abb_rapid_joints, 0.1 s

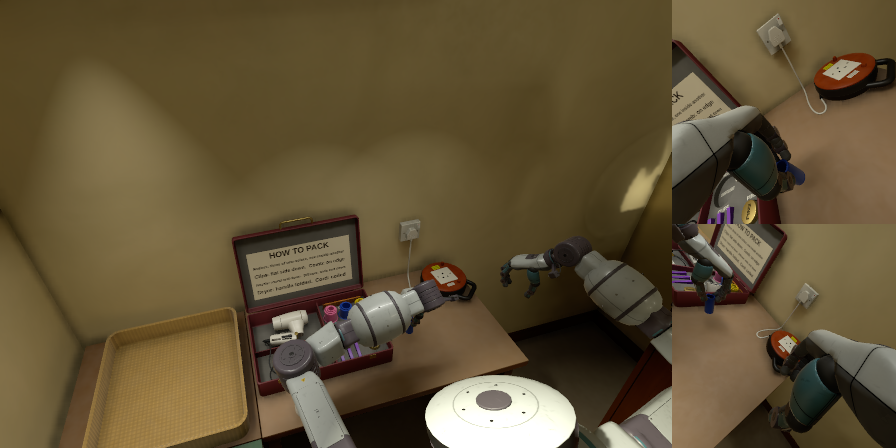R joints 122 83 -70 100 98 -68 -9, 709 -521 225, 1 0 -100, 90 44 1, 58, tips 22 19 153, 30 97 155, 5 97 155. L joints 121 14 -80 99 49 -95 79, 769 -150 127, 0 2 -100, -100 -1 0, 20, tips 22 -36 153, 30 -76 154, 6 -78 154. Torso joints 274. Base. Camera -149 355 1249, 80 -21 -57, -27 -96 -3
T_ROB_R: MoveAbsJ [122.2,82.7,-70.1,99.8,97.5,-68.4,-8.9], vmax, fine, tool0;
T_ROB_R: g_MoveTo 57.6;
T_ROB_R: Set_thumb [21.6,18.7,153.5];
T_ROB_R: Set_index [29.9,96.7,154.6];
T_ROB_R: Set_middle [5.4,96.7,154.8];
T_ROB_L: MoveAbsJ [120.7,14.4,-79.9,99.2,48.7,-95.0,79.4], vmax, fine, tool0;
T_ROB_L: g_MoveTo 20.2;
T_ROB_L: Set_thumb [21.5,-36.2,152.9];
T_ROB_L: Set_index [29.6,-75.5,154.2];
T_ROB_L: Set_middle [5.6,-78.2,154.4];
Set_torso [273.9];
Set_base [0.0,0.0,0.0];

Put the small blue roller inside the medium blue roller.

T_ROB_R: MoveAbsJ [122.4,82.6,-70.0,99.7,97.5,-68.6,-8.9], vmax, fine, tool0;
T_ROB_R: Set_thumb [21.7,18.8,153.5];
T_ROB_R: Set_index [29.8,96.8,154.6];
T_ROB_L: MoveAbsJ [122.6,18.2,-78.2,96.7,51.1,-92.9,74.1], vmax, fine, tool0;
T_ROB_L: g_MoveTo 5.3;
T_ROB_L: Set_thumb [21.6,-42.7,151.5];
T_ROB_L: Set_index [29.5,-71.4,153.1];
T_ROB_L: Set_middle [5.8,-75.3,153.4];
Set_torso [272.6];
Set_base [0.0,-0.1,0.0];
